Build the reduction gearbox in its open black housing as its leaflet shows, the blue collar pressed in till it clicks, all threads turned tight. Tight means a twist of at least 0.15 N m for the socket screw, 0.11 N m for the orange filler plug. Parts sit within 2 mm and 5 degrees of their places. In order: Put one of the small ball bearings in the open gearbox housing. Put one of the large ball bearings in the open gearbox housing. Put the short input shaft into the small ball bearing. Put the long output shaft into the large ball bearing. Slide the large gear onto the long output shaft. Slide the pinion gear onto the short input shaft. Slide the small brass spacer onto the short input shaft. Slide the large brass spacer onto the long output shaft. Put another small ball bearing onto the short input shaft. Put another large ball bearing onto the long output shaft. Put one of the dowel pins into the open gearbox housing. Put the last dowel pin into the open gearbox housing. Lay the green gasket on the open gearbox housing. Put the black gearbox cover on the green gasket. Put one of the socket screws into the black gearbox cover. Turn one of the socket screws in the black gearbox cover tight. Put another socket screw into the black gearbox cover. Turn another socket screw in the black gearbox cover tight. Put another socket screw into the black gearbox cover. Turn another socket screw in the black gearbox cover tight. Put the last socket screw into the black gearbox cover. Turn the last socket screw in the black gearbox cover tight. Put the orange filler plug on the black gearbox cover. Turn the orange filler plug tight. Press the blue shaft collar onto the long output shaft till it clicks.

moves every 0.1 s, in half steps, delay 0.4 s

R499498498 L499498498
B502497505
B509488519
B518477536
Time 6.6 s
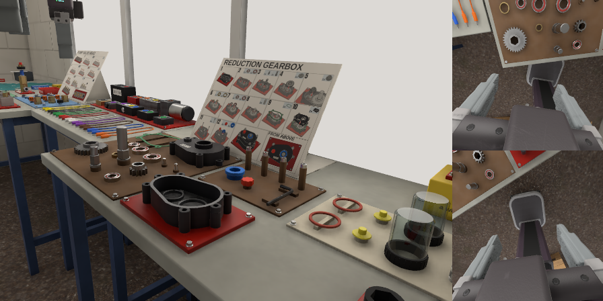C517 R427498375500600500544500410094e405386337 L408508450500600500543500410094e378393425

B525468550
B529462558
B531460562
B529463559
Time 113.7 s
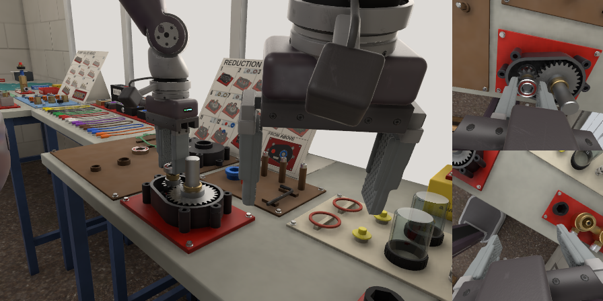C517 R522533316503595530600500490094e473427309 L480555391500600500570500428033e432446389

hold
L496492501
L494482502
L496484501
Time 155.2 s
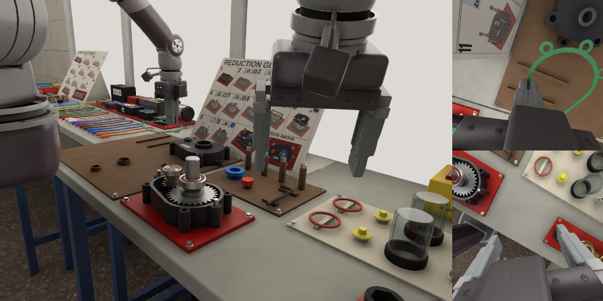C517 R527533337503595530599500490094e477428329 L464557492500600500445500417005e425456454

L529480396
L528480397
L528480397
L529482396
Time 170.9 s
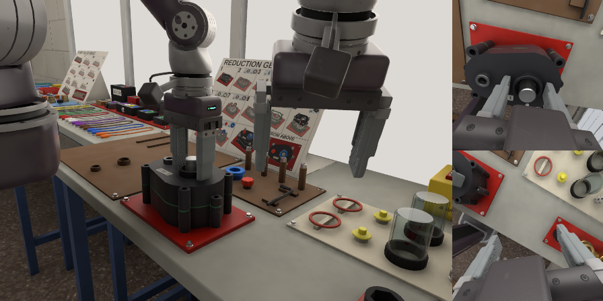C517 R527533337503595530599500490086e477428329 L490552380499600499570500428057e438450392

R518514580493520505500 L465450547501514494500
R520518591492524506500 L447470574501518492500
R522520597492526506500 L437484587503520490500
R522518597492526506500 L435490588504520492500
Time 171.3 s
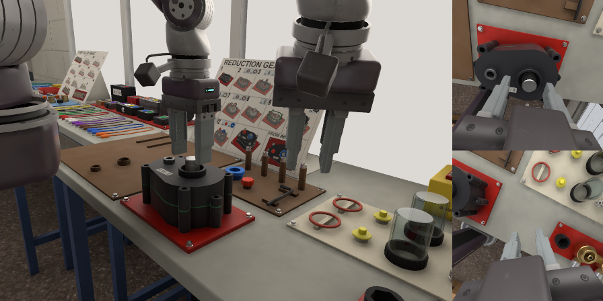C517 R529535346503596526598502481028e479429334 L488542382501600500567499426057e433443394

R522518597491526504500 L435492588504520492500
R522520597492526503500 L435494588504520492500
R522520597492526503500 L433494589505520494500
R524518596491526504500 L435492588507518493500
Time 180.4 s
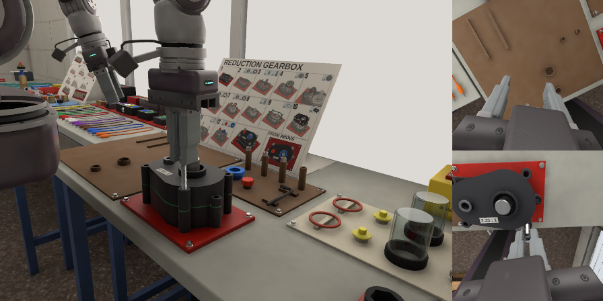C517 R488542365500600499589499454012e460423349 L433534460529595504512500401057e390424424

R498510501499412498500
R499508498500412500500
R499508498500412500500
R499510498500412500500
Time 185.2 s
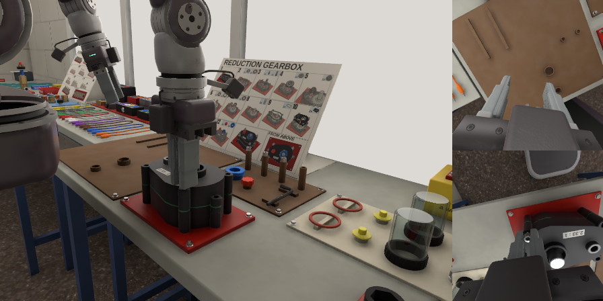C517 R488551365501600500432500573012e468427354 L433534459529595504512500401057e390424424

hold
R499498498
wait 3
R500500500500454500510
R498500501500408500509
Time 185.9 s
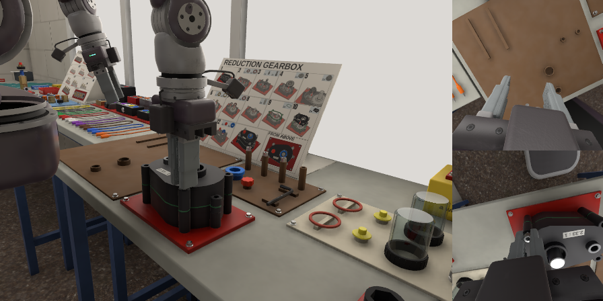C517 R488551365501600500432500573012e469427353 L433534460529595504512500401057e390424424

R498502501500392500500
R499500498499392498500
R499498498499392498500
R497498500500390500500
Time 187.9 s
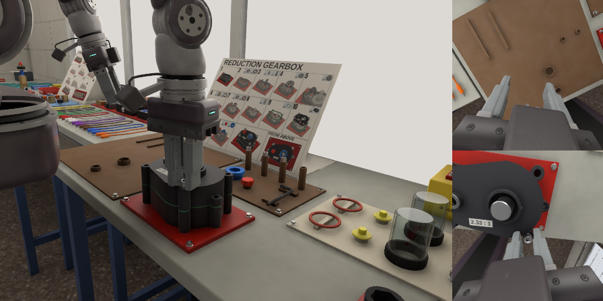C517 R488552365500600501596500472021e468428353 L433534460529595504512500401057e390424424

R499500498499392498500
R499498498499392498500
R499498498499390498500
R499500498500390500500
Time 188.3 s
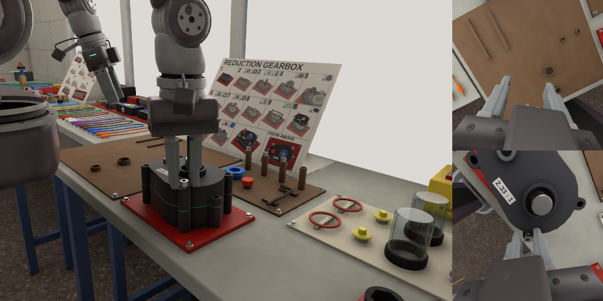C517 R488552365500600501585500552021e469428353 L433534460529595504512500401057e390424424

R499500498500392500500
R500498500499398498500
R500498500499438498500
R499498498500480500500
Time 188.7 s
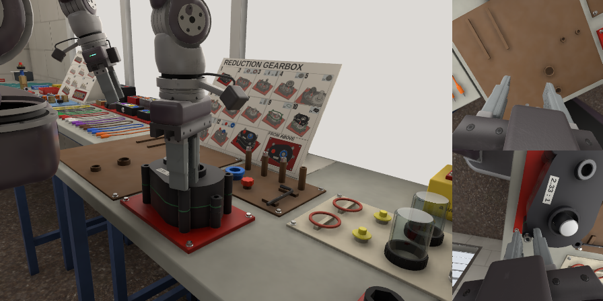C517 R488552365500600500518500598021e469428353 L433534460529595504512500401057e390424424

hold
hold
R497500500500550500479
R497500500501600502500
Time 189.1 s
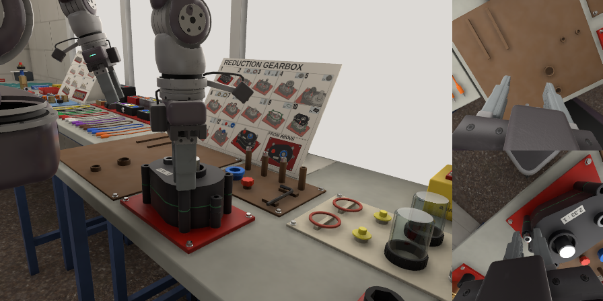C517 R488552365500600500470500595021e468428354 L433534460529595504512500401057e390424424

R498500501503616500500
R498500501500618500500
R498500501500616500500
R498500501501618502500
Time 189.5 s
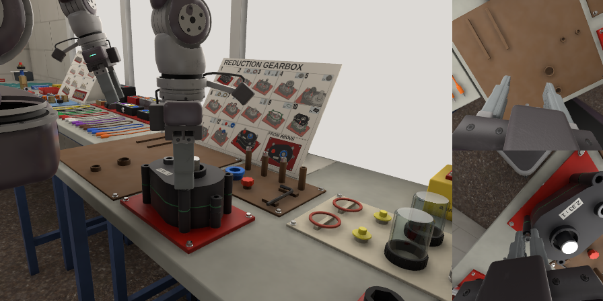C517 R488552365500600500506500600012e468428353 L433534459529595504512500401057e390424424

R498500501501616502500
R498500501502618499500
R498500501500618500500
R498500501501618502500
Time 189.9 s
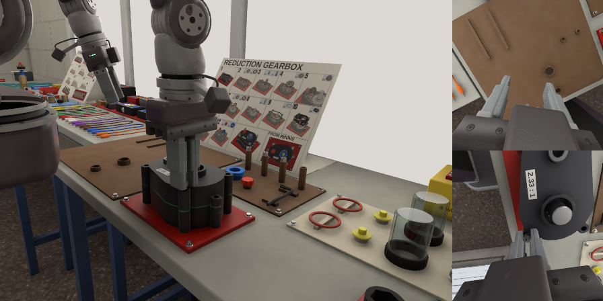C517 R488552365500600500582500557012e469428354 L433534459529595504512500401057e390424424

R498500501503618500500
R498500501503616500500
R498500501501616502500
R498500501501616502500
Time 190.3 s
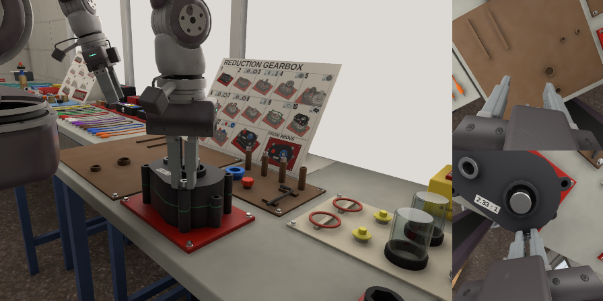C517 R488552365500600500596500471012e469428354 L433534459529595504512500401057e390424424

R498500501503618500500
R498500501503618500500
R498500501501616502500
R498500501501616502500
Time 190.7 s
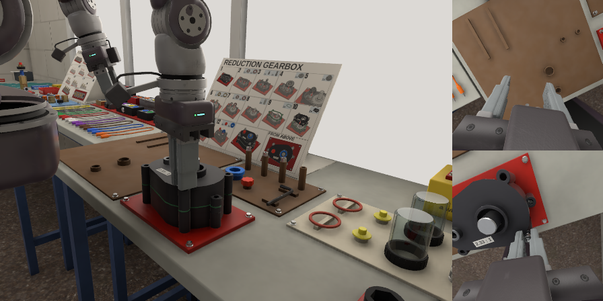C517 R488552365500600500537500407012e469428354 L433534460529595504512500401057e390424424

R498500501502618499500e496500498
R498500501500618500500
R498500501503618500500
R498500501503618500500
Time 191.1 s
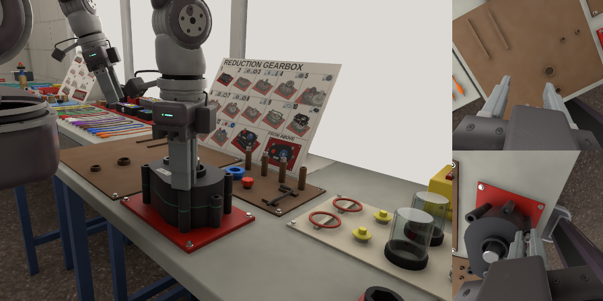C517 R488552365500600500451500413012e470428354 L433534460529595504512500401057e390424424

R498500501500616500500
R498500501500616500500
R498500501501616502500
R498500501503608500500
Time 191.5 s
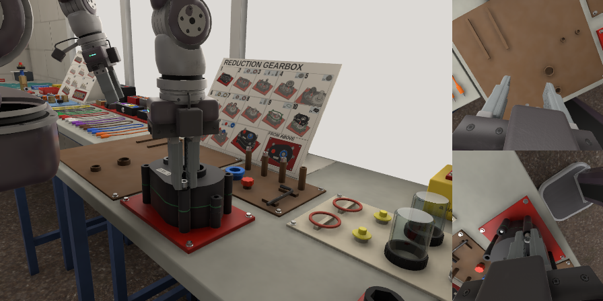C517 R488552365500600501401500485012e469428354 L433534459529595504512500401057e390425424

R498500501500568500500
R498500501500522500500
hold
hold
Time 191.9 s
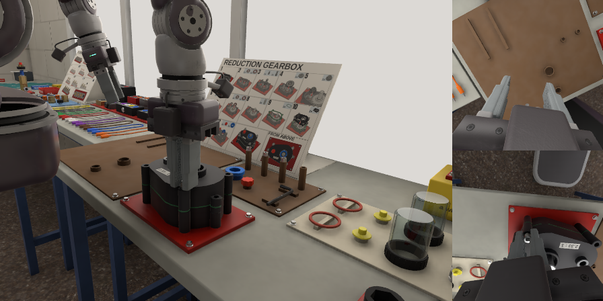C517 R488552365500600501425500566012e469428354 L433534459529595504512500401057e390425424

R498500501500450500510
R498500501500400500509
R500498500500384500500
R499498498499382498500
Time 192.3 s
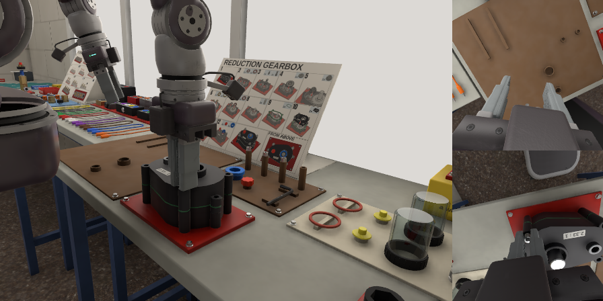C517 R488552365500600500432500573012e469428354 L433534459529595504512500401057e390425424

R499498498499382498500
R499498498500382500500
R499498498500382500500
R500500500500384500500
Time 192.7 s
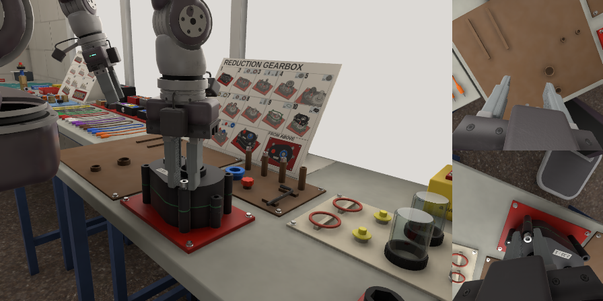C517 R488552365500600500400500500021e469428354 L433534460529595504512500401057e390425424

R498500501500384500500
R499498498500384500500
R499498498499382498500
R499498498499382498500
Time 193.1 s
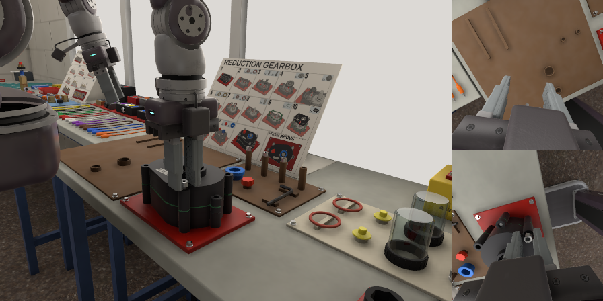C517 R488552365500600500438501421021e469428354 L433534460529595504512500401057e390425424

R499498498500382500500
R499500498500384500500
R500500500499384498500
R500498500499384498500
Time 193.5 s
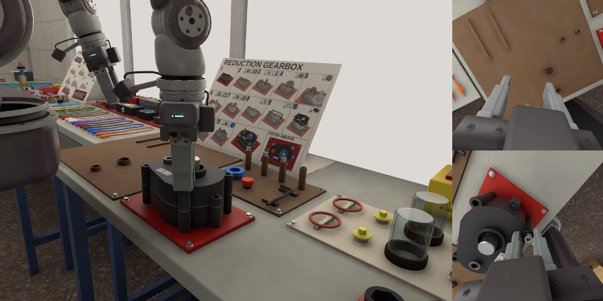C517 R488552365501600501523500403021e469428354 L433534460529595504512500401057e390425424

R497498500499382498500
R497500500499382498500
R499500498499382498500
R499498498497384500500
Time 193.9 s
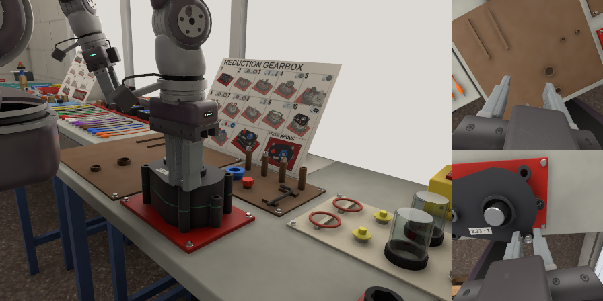C517 R488552365500600501590500457021e469428354 L433534460529595504512500401057e390425424

R499498498498384501500e495502496 Le501500502
R499500498500384500500
R499498498500384500500
R499498498499382498500
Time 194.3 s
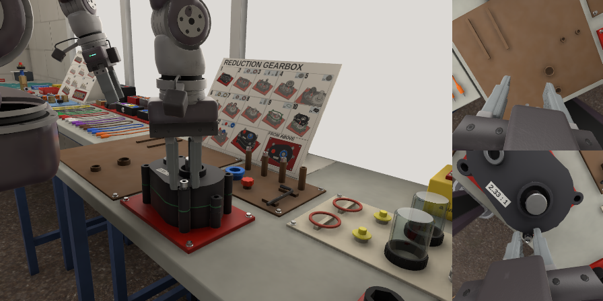C517 R488552365501600500590499544021e469428354 L433534460529595504512500401057e390425424

R499500498500382497500
R499500498500390500500
R499498498500432500500
hold
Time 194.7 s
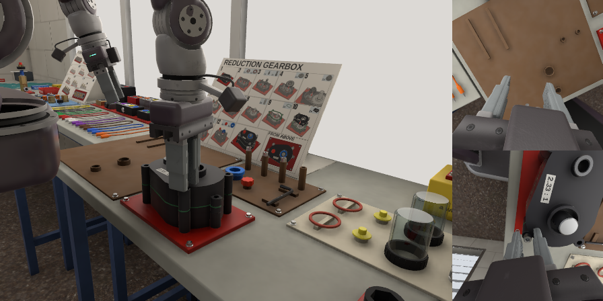C517 R488552365500600500522500598021e468428353 L433534460529595504512500401057e390424424

R497498500500498500500
hold
hold
R500500500500546500479
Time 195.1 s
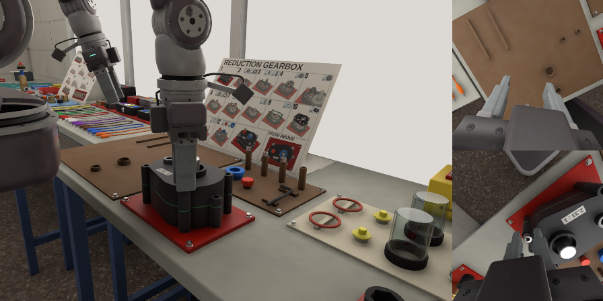C517 R488552365500600501470500595021e468428353 L433534460529595504512500401057e390424424

R500500500500594500500
R500498500502610499500
R500498500502608499500
R500498500501608502500
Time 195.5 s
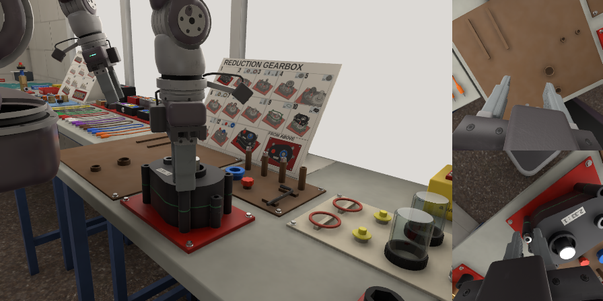C517 R488552365500600500483500599012e468428353 L433534460529595504512500401057e390424424

R500498500501610502500
R500498500500608500500
R500498500500606500500
R500498500502608499500
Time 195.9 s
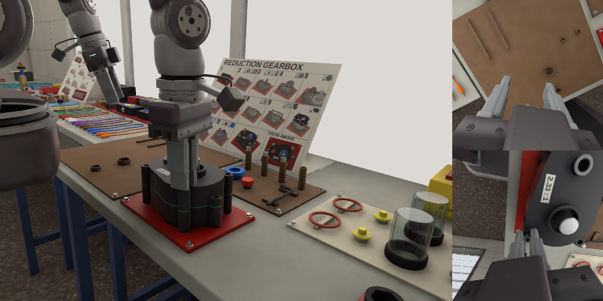C517 R488552365500600500562500578012e468428353 L433534460529595504512500401057e390424424

R500498500502610499500
R500498500503610500500
R498498501501608502500
R498498501501608502500
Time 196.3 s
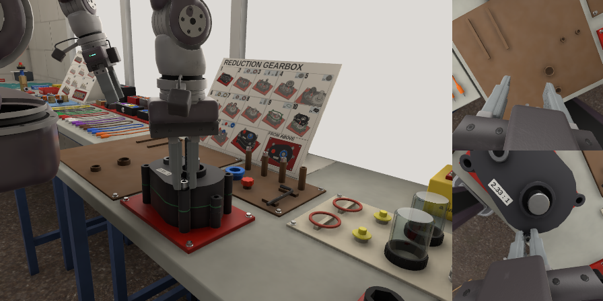C517 R488552365500600500600500507012e468428353 L433534460529595504512500401057e390424424

R498498501501610502500
R498498501500610500500
R498498501502610499500
R498498501503608500500
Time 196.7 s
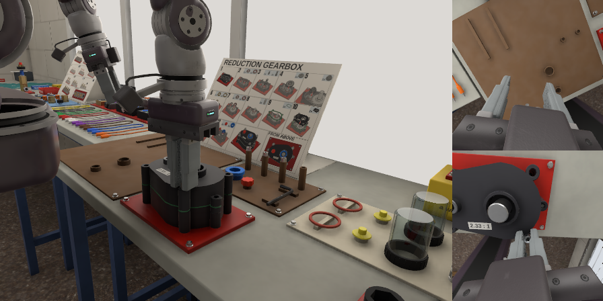C517 R488552365500600500572500431012e468428353 L433534459529595504512500401057e390424424

R498498501503608500500
R498498501503608500500
R498498501500610500500
R498498501500610500500
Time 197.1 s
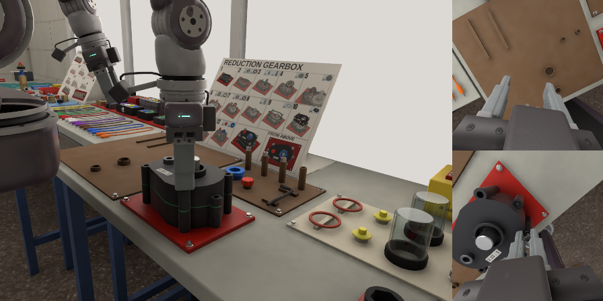C517 R488552365500600500497500400012e469428354 L433534459529595504512500401057e390424424

R498498501503610500500
R498498501503610500500
R498498501502608499500
R498498501500608500500
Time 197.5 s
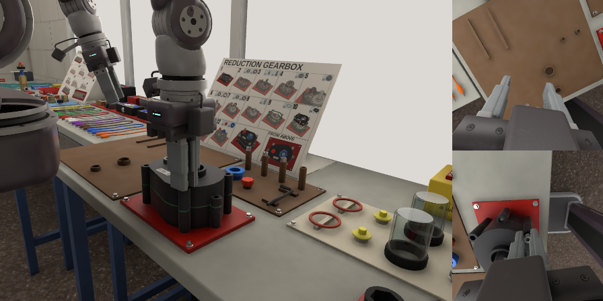C517 R488552365500600500424500435012e469428354 L433534459529595504512500401057e390424424

R498498501500608500500
R498498501502608499500
R498498501502602499500
R498498501500564500500
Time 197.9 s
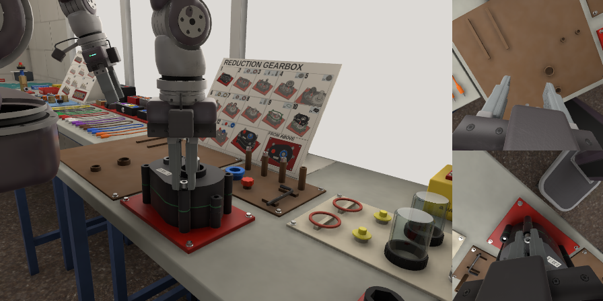C517 R488552365500600500401500513012e469428354 L433534460529595504512500401057e390424424

hold
hold
hold
R498498501500452500510
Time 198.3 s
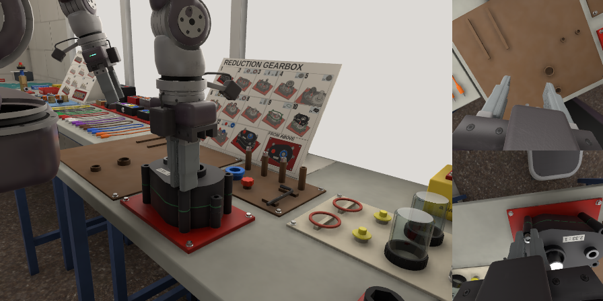C517 R488552365500600500432500573012e469428354 L433534460529595504512500401057e390424424

R498498501500406500500
R498498501500390500500
R500498500500390500500
R499498498500392500500
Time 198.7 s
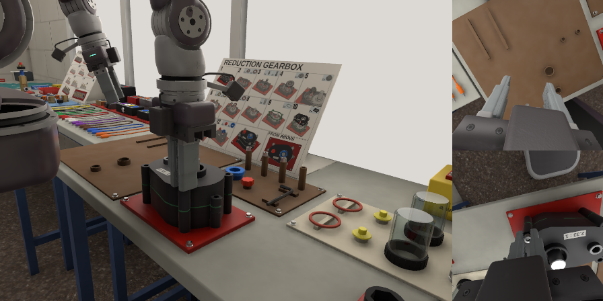C517 R488552365500600500423500564016e469428354 L433534459529595504512500401057e390424424

R499498498500390500500
R499498498500390500500
R499500498500390500500
R499500498499390498500
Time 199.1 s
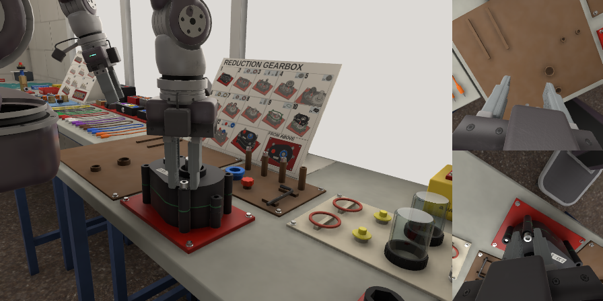C517 R488552365500600500401500486022e469428354 L433534460529595504512500401057e390424424

R499498498499390498500
R497498500500392500500
R497500500500390500500
R499500498499392498500
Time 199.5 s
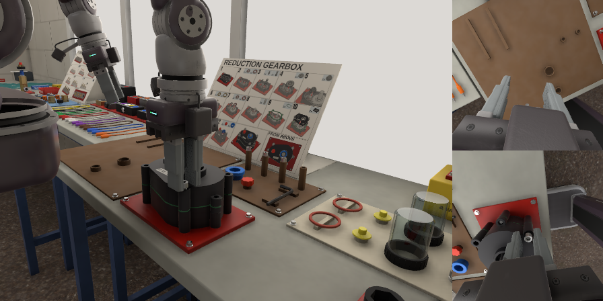C517 R488552365501600500445501416022e469428354 L433534460529595504512500401057e390424424

R500498500499390498500
R500498500498390501500
R499498498498392501500
R499498498500392500500
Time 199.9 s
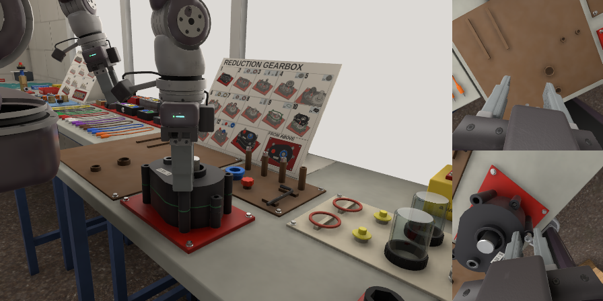C517 R488552365501600501525500403022e469428354 L433534460529595504512500401057e390424424

R499500498499390498500
R499500498499390498500
R497498500500392500500
R499498498500392500500
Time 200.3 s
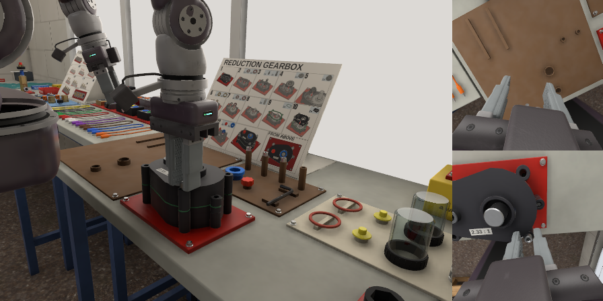C517 R488552365500600501589500454022e469428353 L433534460529595504512500401057e390424424

R499498498499392498500
R499498498499390498500
R499500498500390500500
R499500498500392500500
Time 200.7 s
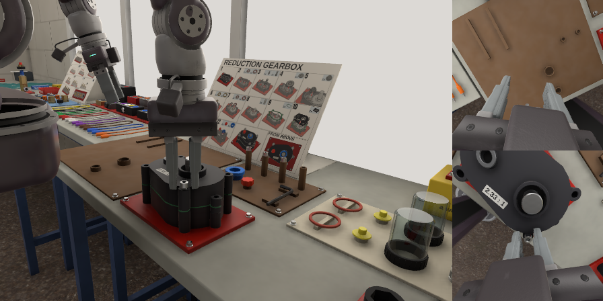C517 R488552365500600500594500535022e469428354 L433534460529595504512500401057e390424424

R500498500499390498500
R500498500499390498500
R497498500500398500500
R497500500500438500500
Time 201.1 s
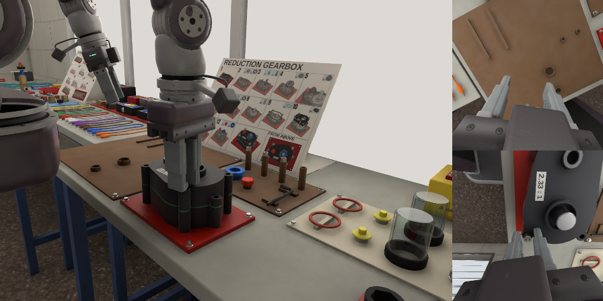C517 R488552365500600500537500593022e469428354 L433534460529595504512500401057e390424424

R499500498500480500500
hold
hold
R500498500502548499478
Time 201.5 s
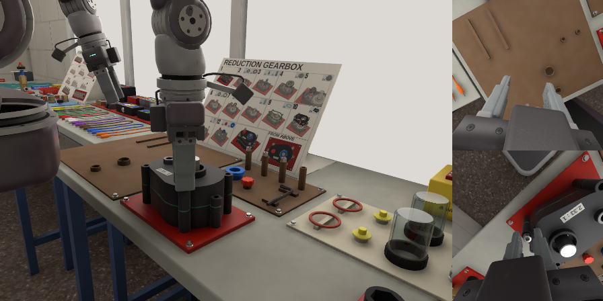C517 R488552365500600500469500595022e469428354 L433534460529595504512500401057e390424424

R500498500502594499500
R498498501501608502500
R498498501501608502500
R498498501500608500500
